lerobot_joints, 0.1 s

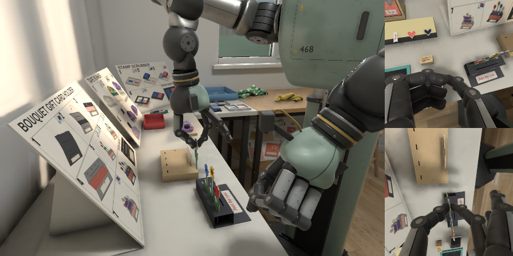R joints 113 36 -117 114 -69 19 13, 452 -161 131, -12 5 -99, -88 45 13, 0, tips 0 -6 145, 23 84 142, 0 8 146, -23 82 143. L joints 112 40 -128 124 -30 -18 -153, 526 66 118, 40 -43 -81, -73 -69 0, 0, tips 0 0 145, 23 -11 108, 0 -12 108, -23 -11 108. Torso joints 669. Base. Camera 788 216 355, -61 -71 -35, -75 66 -1
{"right_j1.pos": 112.8, "right_j2.pos": 35.7, "right_j3.pos": -117.2, "right_j4.pos": 114.3, "right_j5.pos": -68.9, "right_j6.pos": 18.6, "right_j7.pos": 13.3, "right_grip.pos": 0, "right_thumb_x.pos": 0.0, "right_thumb_y.pos": -6.3, "right_thumb_z.pos": 144.9, "right_index_x.pos": 23.0, "right_index_y.pos": 84.5, "right_index_z.pos": 142.5, "right_middle_x.pos": 0.0, "right_middle_y.pos": 7.6, "right_middle_z.pos": 146.1, "right_ring_x.pos": -23.0, "right_ring_y.pos": 82.1, "right_ring_z.pos": 143.1, "left_j1.pos": 111.7, "left_j2.pos": 39.9, "left_j3.pos": -128.3, "left_j4.pos": 124.2, "left_j5.pos": -29.8, "left_j6.pos": -17.6, "left_j7.pos": -152.6, "left_grip.pos": 0, "left_thumb_x.pos": 0.0, "left_thumb_y.pos": 0.1, "left_thumb_z.pos": 144.8, "left_index_x.pos": 23.0, "left_index_y.pos": -11.2, "left_index_z.pos": 108.5, "left_middle_x.pos": 0.0, "left_middle_y.pos": -11.5, "left_middle_z.pos": 107.9, "left_ring_x.pos": -23.0, "left_ring_y.pos": -11.2, "left_ring_z.pos": 108.4, "t1.pos": 668.9, "forward.pos": 0.0, "left.pos": 0.0, "turn_left.pos": 0.0}

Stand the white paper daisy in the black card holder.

{"right_j1.pos": 110.9, "right_j2.pos": 31.2, "right_j3.pos": -115.7, "right_j4.pos": 111.6, "right_j5.pos": -68.4, "right_j6.pos": 18.6, "right_j7.pos": 15.4, "right_grip.pos": 0, "right_thumb_x.pos": 0.0, "right_thumb_y.pos": 3.2, "right_thumb_z.pos": 140.7, "right_index_x.pos": 23.0, "right_index_y.pos": 83.8, "right_index_z.pos": 142.7, "right_middle_x.pos": 0.0, "right_middle_y.pos": -5.6, "right_middle_z.pos": 139.4, "right_ring_x.pos": -23.0, "right_ring_y.pos": 78.2, "right_ring_z.pos": 145.0, "left_j1.pos": 111.7, "left_j2.pos": 39.9, "left_j3.pos": -128.3, "left_j4.pos": 124.2, "left_j5.pos": -29.8, "left_j6.pos": -17.5, "left_j7.pos": -152.7, "left_grip.pos": 0, "left_thumb_x.pos": 0.0, "left_thumb_y.pos": 0.2, "left_thumb_z.pos": 144.7, "left_index_x.pos": 23.0, "left_index_y.pos": -11.3, "left_index_z.pos": 108.6, "left_middle_x.pos": 0.0, "left_middle_y.pos": -11.4, "left_middle_z.pos": 107.7, "left_ring_x.pos": -23.0, "left_ring_y.pos": -11.3, "left_ring_z.pos": 108.6, "t1.pos": 668.9, "forward.pos": -0.1, "left.pos": 0.0, "turn_left.pos": 0.0}
